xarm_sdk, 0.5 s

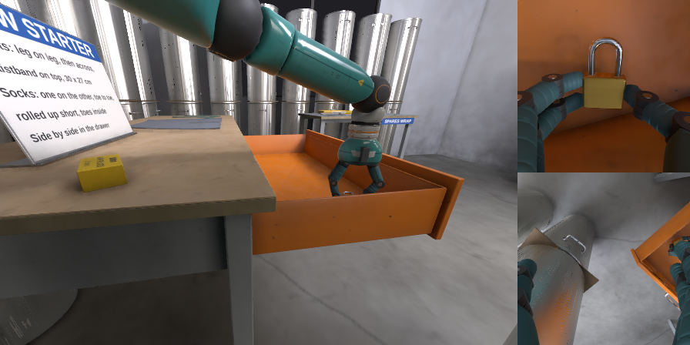R 495 -209 1117, 0 0 -100, 0 100 0, 126, tips 0 -75 146, 12 74 147, -12 74 147. L 646 102 695, 0 -1 -100, 37 -93 1, 35, tips 0 26 145, 12 -26 146, -12 -26 146. Base. Head 34 20. Camera 168 53 913, 77 53 -34, 57 -82 0
right.set_servo_cartesian([495.1, -209.4, 1117.2, -180.0, 0.2, -180.0])
right.set_gripper_position(850)
right.move_thumb(0.0, -74.9, 145.6)
right.move_index(11.5, 73.6, 146.7)
right.move_middle(-11.5, 73.6, 146.7)
left.set_servo_cartesian([646.2, 102.3, 695.0, 179.4, 0.0, 22.0])
left.set_gripper_position(233)
left.move_thumb(0.0, 26.1, 145.0)
left.move_index(11.5, -25.6, 146.2)
left.move_middle(-11.5, -25.7, 146.3)
base.move(0.0, 0.0, 0.0)
head.move(34.5, 19.9)

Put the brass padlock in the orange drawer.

right.set_servo_cartesian([495.0, -209.4, 1117.2, -180.0, 0.2, -180.0])
left.set_servo_cartesian([645.6, 103.0, 687.4, 179.4, 0.0, 22.0])
left.set_gripper_position(132)
left.move_thumb(0.0, 9.6, 139.7)
left.move_index(11.5, -11.9, 142.3)
left.move_middle(-11.5, -12.0, 142.4)
base.move(-0.1, 0.1, 0.0)
